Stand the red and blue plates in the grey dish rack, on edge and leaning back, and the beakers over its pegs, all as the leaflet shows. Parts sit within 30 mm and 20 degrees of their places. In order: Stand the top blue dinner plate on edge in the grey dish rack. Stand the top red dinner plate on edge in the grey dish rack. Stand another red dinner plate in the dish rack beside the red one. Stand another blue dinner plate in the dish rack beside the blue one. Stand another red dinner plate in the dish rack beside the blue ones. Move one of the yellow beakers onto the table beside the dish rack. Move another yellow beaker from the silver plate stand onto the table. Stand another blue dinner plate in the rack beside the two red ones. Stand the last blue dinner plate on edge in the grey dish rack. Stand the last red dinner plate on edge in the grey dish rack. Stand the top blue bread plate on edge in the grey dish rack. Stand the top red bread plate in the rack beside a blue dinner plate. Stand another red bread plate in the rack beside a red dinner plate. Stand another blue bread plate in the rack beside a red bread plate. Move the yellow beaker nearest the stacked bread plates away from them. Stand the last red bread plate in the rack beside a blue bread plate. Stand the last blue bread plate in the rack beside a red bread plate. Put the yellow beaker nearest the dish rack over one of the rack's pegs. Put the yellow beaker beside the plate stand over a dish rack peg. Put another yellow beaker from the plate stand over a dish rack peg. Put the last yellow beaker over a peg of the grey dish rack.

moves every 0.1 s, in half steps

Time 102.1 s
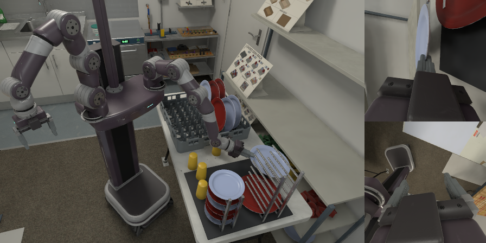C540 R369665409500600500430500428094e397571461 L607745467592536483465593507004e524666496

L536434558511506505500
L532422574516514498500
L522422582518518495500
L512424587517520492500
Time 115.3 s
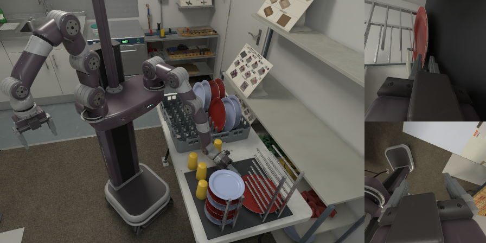C540 R369665409500600500430500428094e397572462 L584761439569529434479596520019e519683496

L520508480
L516506487
L509502494
hold
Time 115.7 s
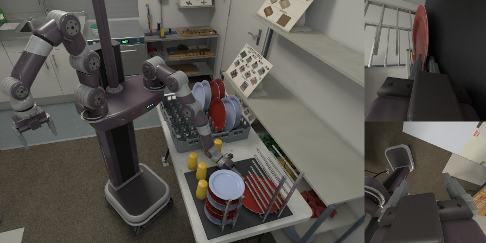C540 R369665409500600500430500428094e397572462 L588763434569530434479596521019e518687496

hold
L499498502498500499480
hold
hold
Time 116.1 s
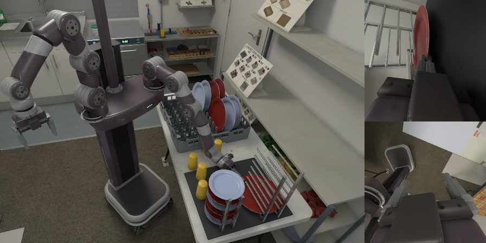C540 R369665409500600500430500428094e397572462 L588762434569528433479596520005e518688496

hold
L499504502503500502500
hold
hold
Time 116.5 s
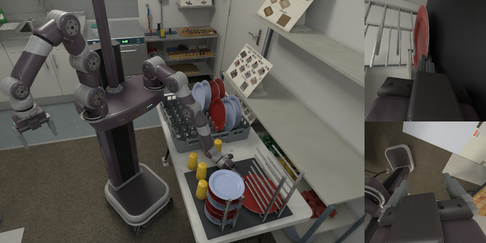C540 R369665409500600500430500428094e397572462 L588762434569527433481596519004e518689496

L502492511502498501500
L507482522498496499500
L517480535495490497500
L526484548493484493500
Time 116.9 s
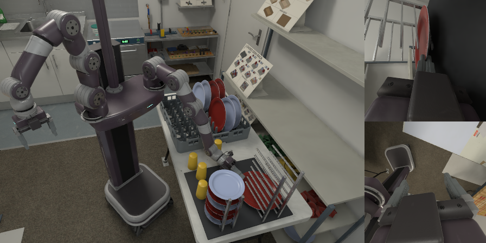C540 R369665409500600500430500428094e397572462 L590760439573525436481597517004e519686497

L532492567496474492500
L536494576498466496500
L535492574499462502500
L535490566502462504500
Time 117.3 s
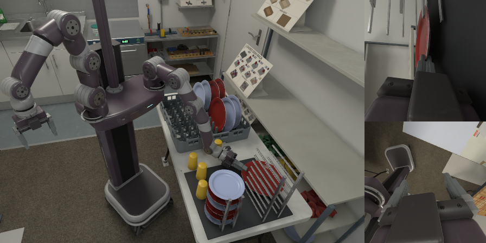C540 R369665409500600500430500428094e397572462 L598760454586525456478597511004e520685499

L537490560502462501500
L536490555500462500500
L531488547502466508500
L529476536504474515500
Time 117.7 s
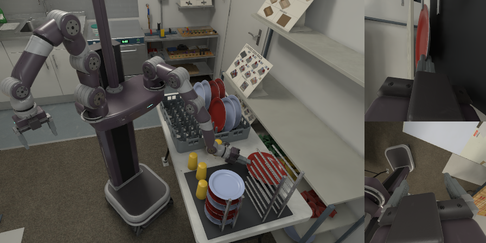C540 R369665409500600500430500428094e397572462 L605758465593531479470595507004e522682497

L525458531510490514500
L522444529518508509500
L518434531521520504500
L512434532523528501500
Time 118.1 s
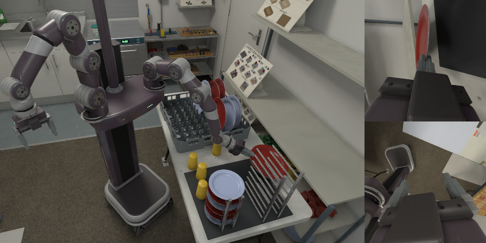C540 R369665409500600500430500428094e397572462 L609748471589541477464591521004e528665500

L505438532526530498500
L501444532524532497500
L495448533523532498500
L492450533523532498500
